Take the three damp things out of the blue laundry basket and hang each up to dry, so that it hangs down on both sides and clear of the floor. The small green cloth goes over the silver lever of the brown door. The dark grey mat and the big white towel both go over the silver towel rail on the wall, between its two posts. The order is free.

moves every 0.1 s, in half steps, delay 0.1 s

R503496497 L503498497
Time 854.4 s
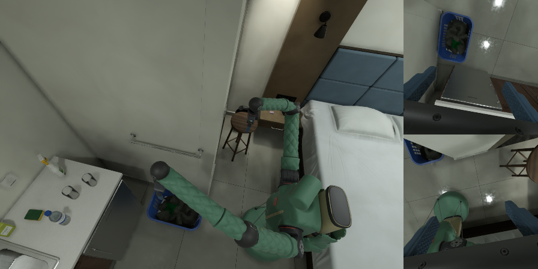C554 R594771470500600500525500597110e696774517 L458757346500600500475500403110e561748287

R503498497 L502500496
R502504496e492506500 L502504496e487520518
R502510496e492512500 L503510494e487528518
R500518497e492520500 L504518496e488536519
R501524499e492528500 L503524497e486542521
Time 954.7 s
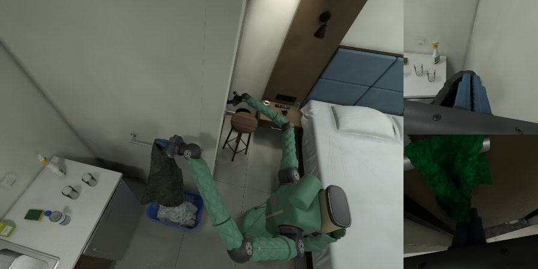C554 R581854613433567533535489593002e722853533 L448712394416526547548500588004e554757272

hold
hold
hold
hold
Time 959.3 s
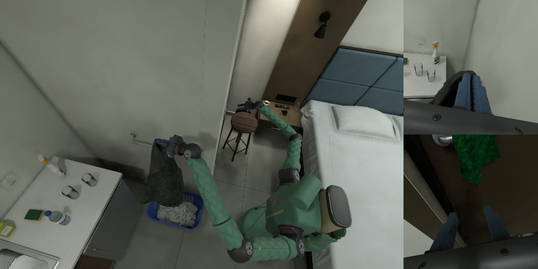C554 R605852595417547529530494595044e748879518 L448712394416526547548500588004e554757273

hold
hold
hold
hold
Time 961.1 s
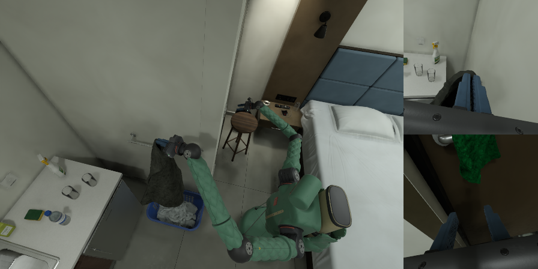C554 R605852595417547529530494595044e748879518 L448712394416526547548500588004e554757273

R504484480499500499500 L508514485501496483500
R504478472499500496500 L509524478502492473500
R503474468499500496500 L512528478503492468500
R504474466499500496500 L515528475503490465500
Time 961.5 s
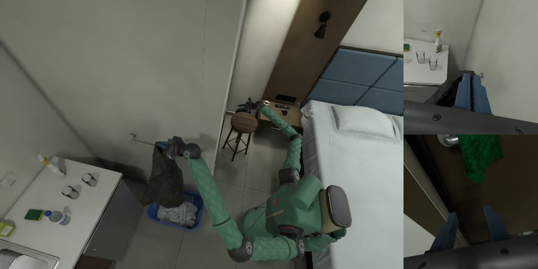C554 R605849590418549529530494595044e749878518 L450717391419541543543491590004e553757274

R506474465499500496500e496494504 L515530475501490463500
R506474465497498494500e490496507 L515530475500490465500
R504474466497498494500 L515530475501490463500
R503472465499500496500 L516528477503488465500
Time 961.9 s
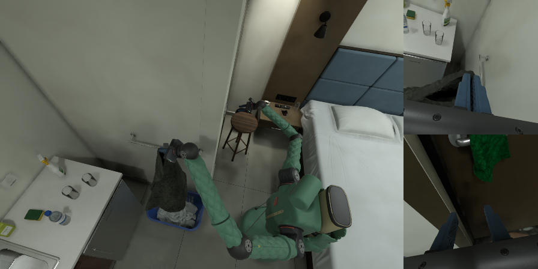C554 R606844583420553527529495596044e748877518 L452725387430561538533480592004e553757277

R504472463499500496500 L518526478504486466500
R506474465497498494500 L516520479505480470500
R506474465497498494500 L515516484508476473500
R504476466499500496500 L515514486511474476500
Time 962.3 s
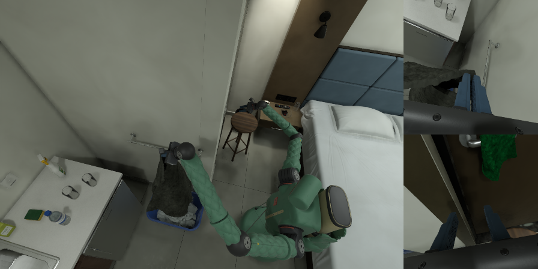C554 R607839576422557526528495596044e748875519 L455731383441574532515471595004e553757280

R504474466499500496500 L515514486511472476500
R503474465497500494500e487492509 L515512486511472476500
R501476463 L515512486511474476500
R501476466497498497500 L515512486511474476500
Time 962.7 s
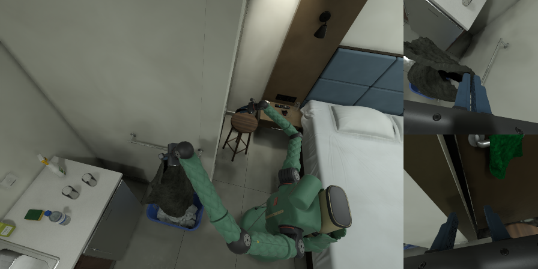C554 R607835569424559526528495596044e747874520 L457735381449582527490463593004e553757282

R503474465497498494500 L516510488511472476500
R501474463497500494500 L512504489514470479500
R500476465499500496500 L507498493516470485500
R500476465499498496500 L506496495517470489500
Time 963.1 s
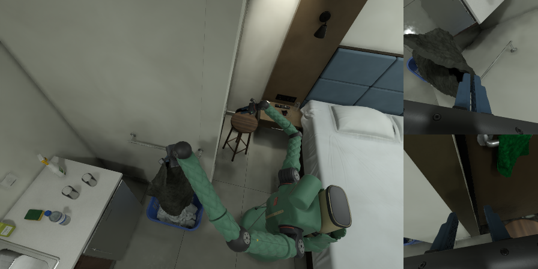C554 R607830562426563524528496596044e745871521 L459738380456586525466458584004e553757283

R500474462497498494500e481488512 L504494496517468489500
R500476465497500494500 L504492496519468488500
R500476465499500496500 L503492497520468489500
R499476463499500496500 L504494496519468491500
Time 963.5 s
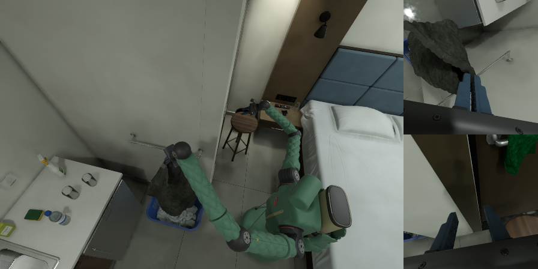C554 R607826555428566523527496596044e742869523 L459738380457587525444452568004e553757284

R499476463497500494500 L504492496519468491500e502498517
R497478462497498494500 L504492496519468491500
R497478462499498496500 L504492496519468491500
R497478462499500496500 L503494497520468489500
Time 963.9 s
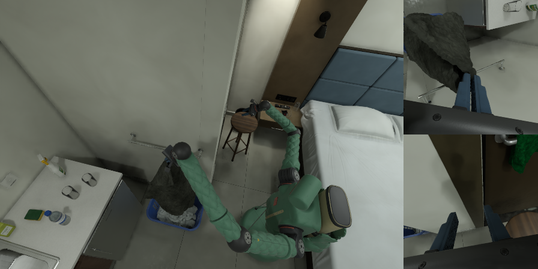C554 R606822547431569521526497596044e740865525 L459738380457586526427449547004e554756283

R496478463497500494500 L500492497520468489500
R494478464497500494500 L497494497520468489500
R496476463497500494500e474482513 L499494499520468489500
R497478462e473486512 L500492497520468489500
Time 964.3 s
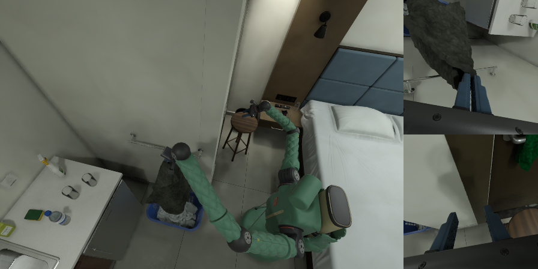C554 R604818540434572520526497596044e736861527 L458738380457586528415451521004e554756283

R496478463499498496500 L500492497519470491500
R497478465497498494500 L500492497519470491500
R496478463 L499492499519468491500
R494478462499500496500 L499492499519468491500
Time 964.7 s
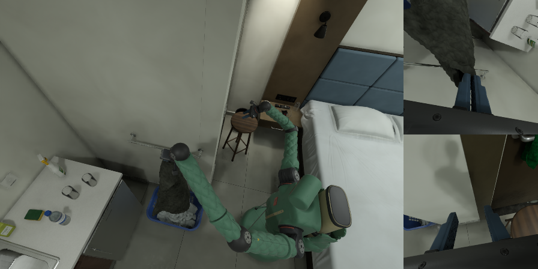C554 R603814533436574519526498597044e731857529 L457738381457586529410457495004e554756283

R497478462497500494500 L499492499522470491500
R497476462497500494500 L497490500526472492500
R496478463497498494500 L494490503528474495500
R496478463 L494488505531476498500
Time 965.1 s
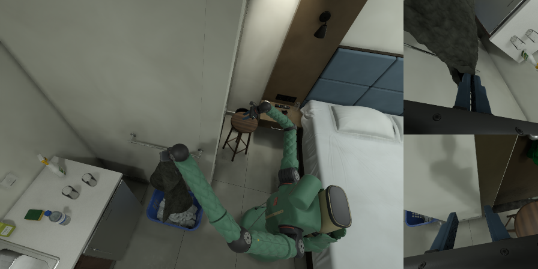C554 R602810525439577517525499597044e727853531 L456737382456583534411465469004e553756281

R496478463499500496500 L494488508531478498500
R497478462497500494500 L494488508531478498500
R496478463 L494488508531478498500e497502494
R498480469499500496500 L497490508528480498500e525468501
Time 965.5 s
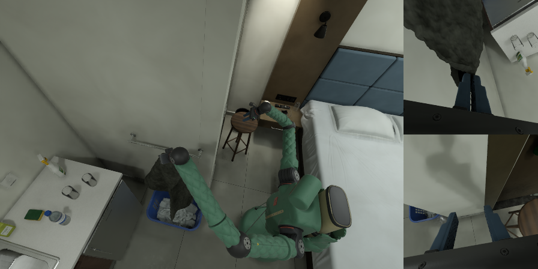C554 R601807518441580516525499597044e722848533 L453737384451576543418476449004e553757276

R498482474499500496500 L500490508523484498500e557438515
R501484477 L501486501520486501500e573422528
R501486477499500499500 L497484497520484501500e572430537
R498486477497500497500 L496486496518484499500e559446543
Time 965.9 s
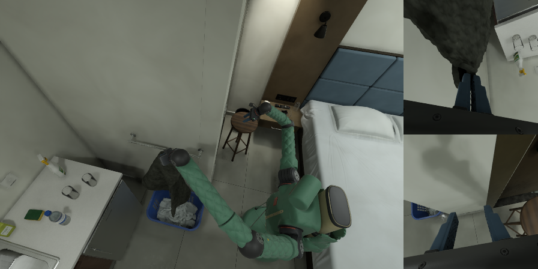C554 R600804513443581515525500597044e719845534 L453736386447570548424485437004e569742278

R496490481 L495490494514490501500e533470538
L497492494508496500500e506494524
R500496494 Le491504517
L504494496501498501500
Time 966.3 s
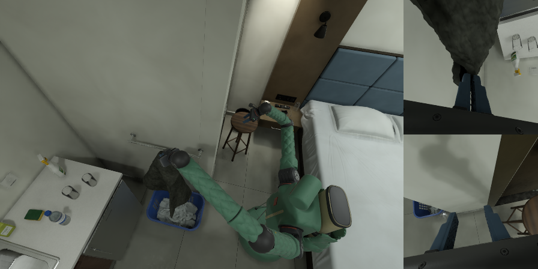C554 R599803511444582514525500597044e716843534 L451735386445568549427490433004e575737281

hold
L507492496
hold
L502494496
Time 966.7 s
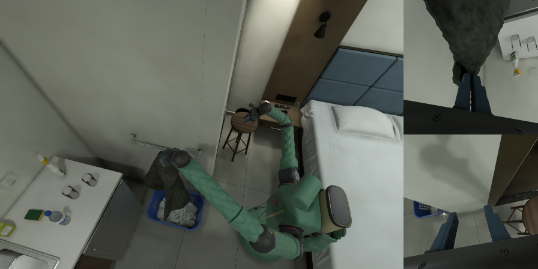C554 R600803511444582514525500597044e717843534 L452735386445568549427489432004e575736281

hold
R500498497 L500494494
R500498497 L503494494
hold
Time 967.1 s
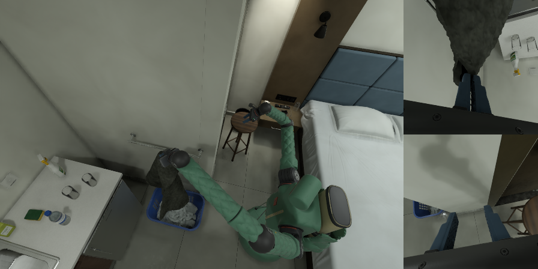C554 R599803511444582514525500597044e717843534 L451736386445568549427489433004e575737280

hold
hold
hold
hold
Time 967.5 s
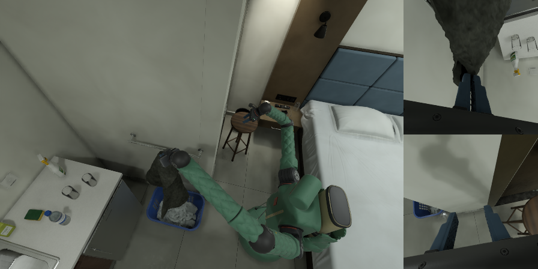C554 R599803511444582514525500597044e717843534 L451736386445568549427489433004e575737280

hold
hold
hold
hold
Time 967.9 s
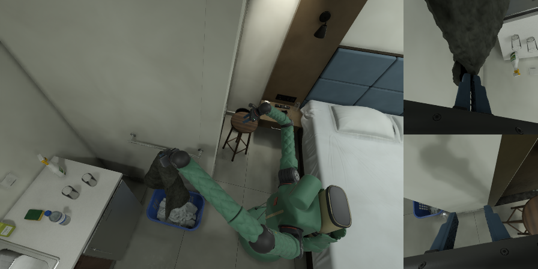C554 R599803511444582514525500597044e717843534 L451736386445568549427489432004e575737280

hold
hold
hold
hold
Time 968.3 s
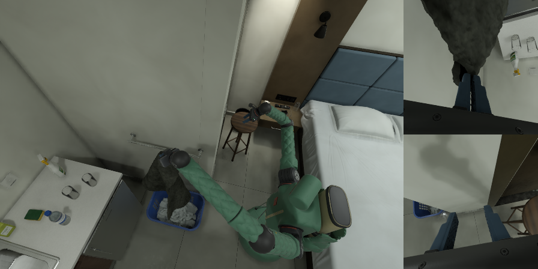C554 R599803511444582514525500597044e717843534 L451736386445568549427489432004e575737280

hold
hold
hold
hold
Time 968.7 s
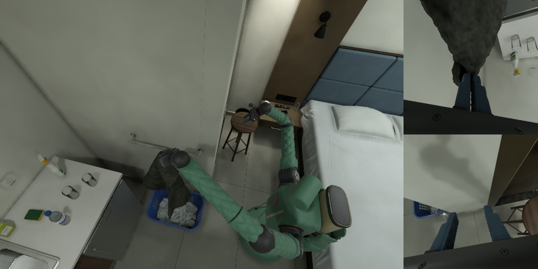C554 R599803511444582514525500597044e717843534 L451736386445568549427489432004e575737280

hold
hold
hold
hold
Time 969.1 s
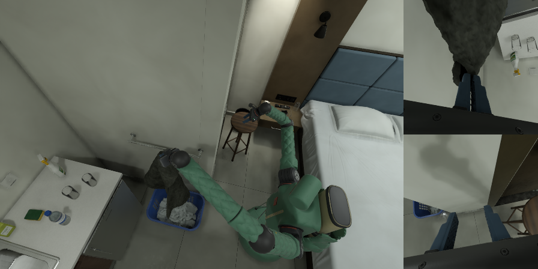C554 R599803511444582514525500597044e717843534 L451736386445568549427489432004e575737280

hold
hold
hold
hold
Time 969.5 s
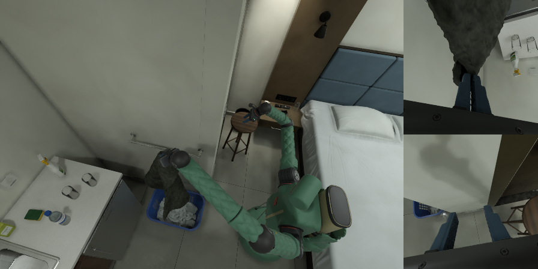C554 R599803511444582514525500597044e717843534 L451736386445568549427489432004e575737280

hold
hold
hold
hold
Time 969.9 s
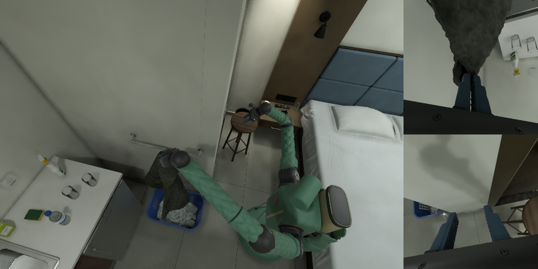C554 R599803511444582514525500597044e717843534 L451736386445568549427489432004e575737280

hold
hold
hold
hold
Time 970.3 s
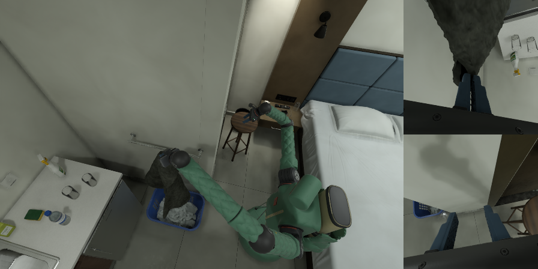C554 R599803511444582514525500597044e717843534 L451736386445568549427489432004e575737280

hold
hold
hold
hold
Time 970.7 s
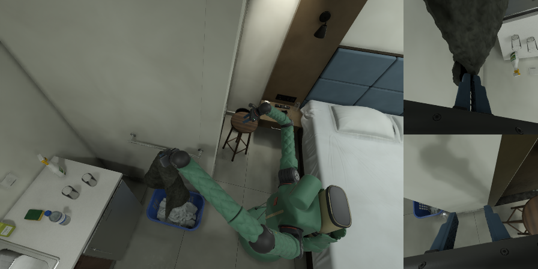C554 R599803511444582514525500597044e717843534 L451736386445568549427489432004e575737280

hold
hold
hold
hold
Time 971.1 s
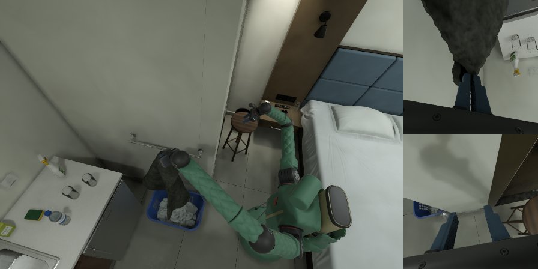C554 R599803511444582514525500597044e717843534 L451736386445568549427489432004e575737280

hold
hold
hold
hold
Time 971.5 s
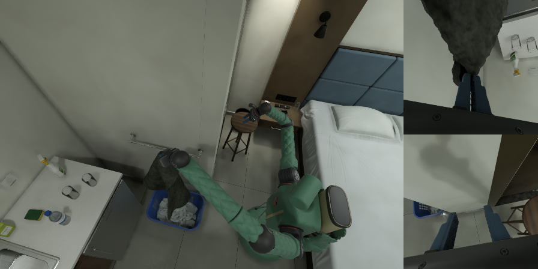C554 R599803511444582514525500597044e717843534 L451736386445568549427489432004e575737280

hold
hold
hold
hold
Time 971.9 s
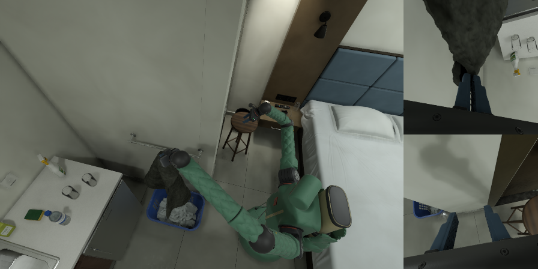C554 R599803511444582514525500597044e717843534 L451736386445568549427489432004e575737280

hold
hold
hold
hold
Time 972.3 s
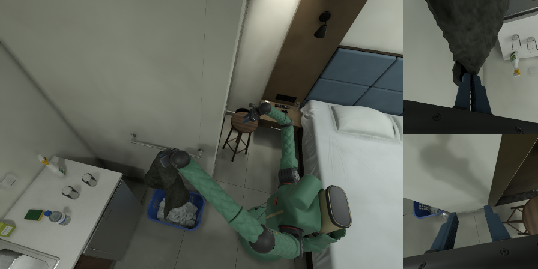C554 R599803511444582514525500597044e717843534 L451736386445568549427489432004e575737280

hold
hold
hold
hold
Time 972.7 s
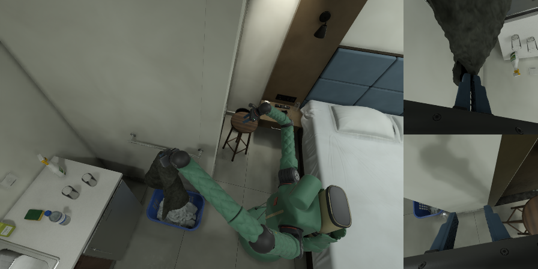C554 R599803511444582514525500597044e717843534 L451736386445568549427489432004e575737280

hold
hold
hold
hold
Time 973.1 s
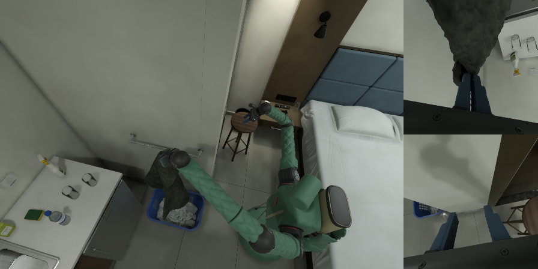C554 R599803511444582514525500597044e717843534 L451736386445568549427489432004e575737280

hold
hold
hold
hold
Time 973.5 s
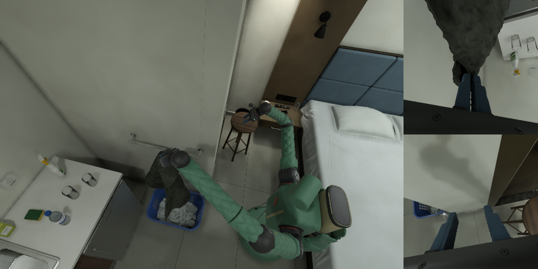C554 R599803511444582514525500597044e717843534 L451736386445568549427489432004e575737280

hold
hold
hold
hold
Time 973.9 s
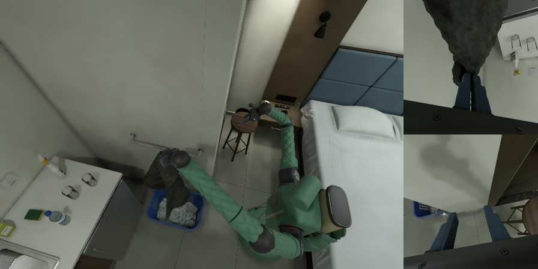C554 R599803511444582514525500597044e717843534 L451736386445568549427489432004e575737280

hold
hold
hold
hold
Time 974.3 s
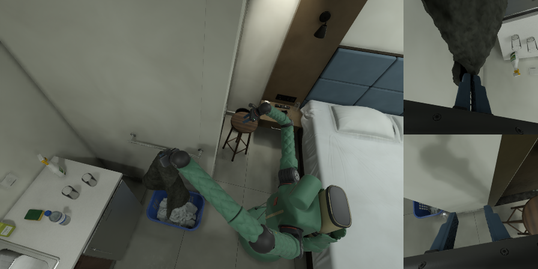C554 R599803511444582514525500597044e717843534 L451736386445568549427489432004e575737280

hold
hold
hold
hold
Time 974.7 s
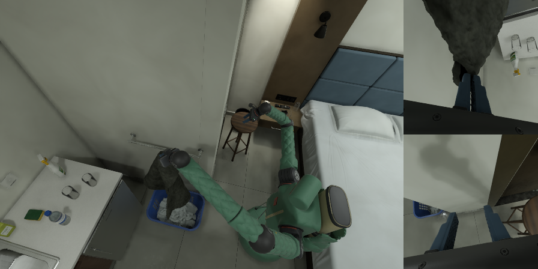C554 R599803511444582514525500597044e717843534 L451736386445568549427489432004e575737280

hold
hold
hold
hold
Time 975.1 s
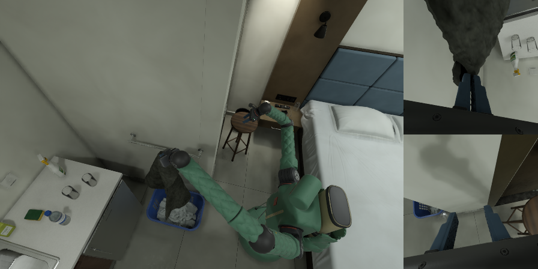C554 R599803511444582514525500597044e717843534 L451736386445568549427489432004e575737280

hold
hold
hold
hold
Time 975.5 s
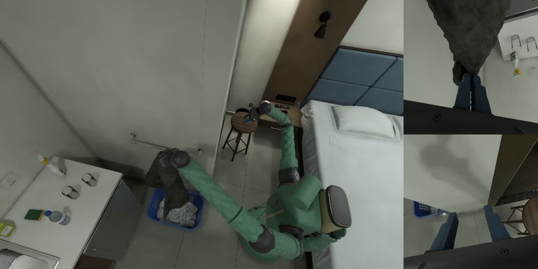C554 R599803511444582514525500597044e717843534 L451736386445568549427489432004e575737280

hold
hold
hold
hold
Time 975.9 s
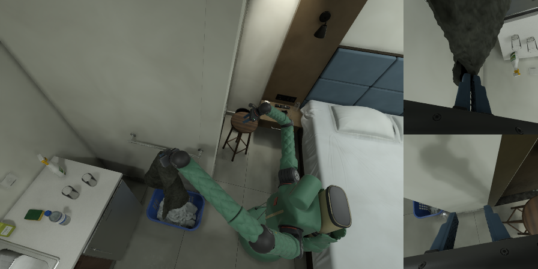C554 R599803511444582514525500597044e717843534 L451736386445568549427489432004e575737280

hold
hold
hold
hold
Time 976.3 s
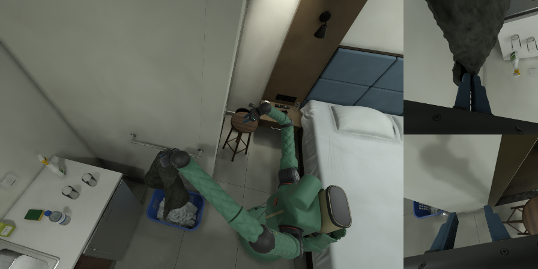C554 R599803511444582514525500597044e717843534 L451736386445568549427489432004e575737280

hold
hold
hold
hold
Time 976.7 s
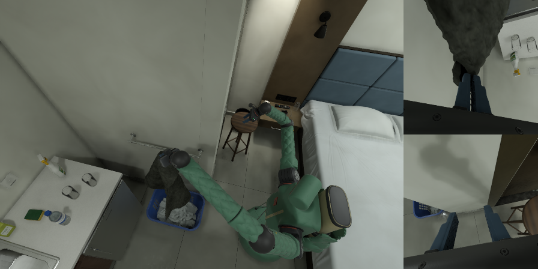C554 R599803511444582514525500597044e717843534 L451736386445568549427489432004e575737280

hold
hold
hold
hold
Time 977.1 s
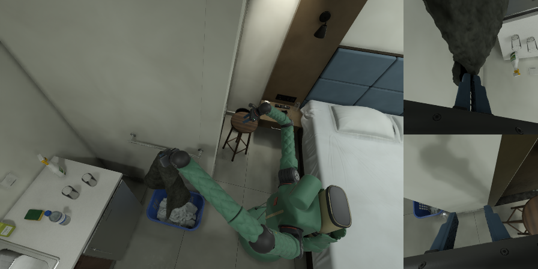C554 R599803511444582514525500597044e717843534 L451736386445568549427489432004e575737280

hold
hold
hold
hold
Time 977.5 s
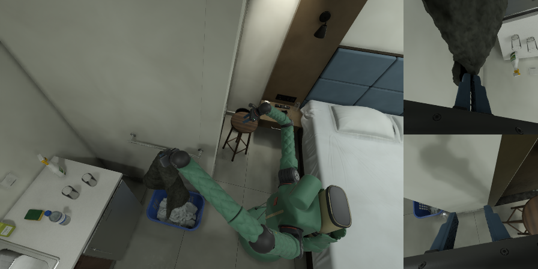C554 R599803511444582514525500597044e717843534 L451736386445568549427489432004e575737280

hold
hold
hold
hold
hold
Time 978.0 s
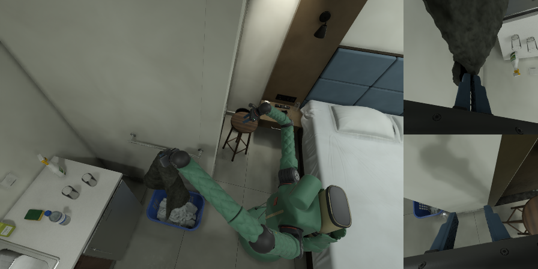C554 R599803511444582514525500597044e717843534 L451736386445568549427489432004e575737280

hold
hold
hold
hold
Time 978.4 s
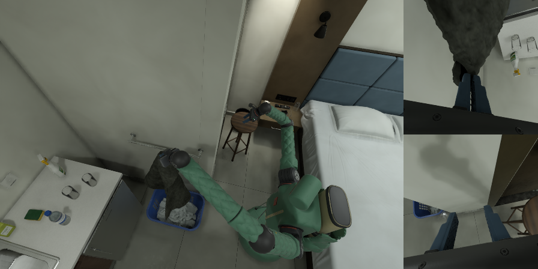C554 R599803511444582514525500597044e717843534 L451736386445568549427489432004e575737280

hold
hold
hold
hold
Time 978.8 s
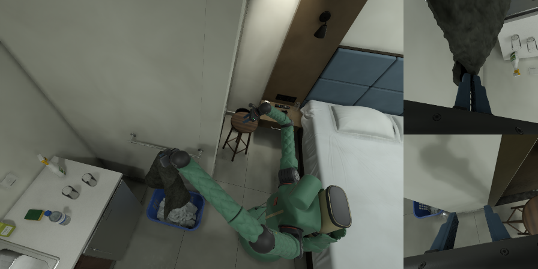C554 R599803511444582514525500597044e717843534 L451736386445568549427489432004e575737280

hold
hold
hold
hold
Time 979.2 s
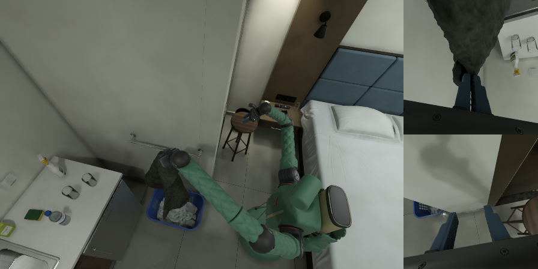C554 R599803511444582514525500597044e717843534 L451736386445568549427489432004e575737280

hold
hold
hold
hold
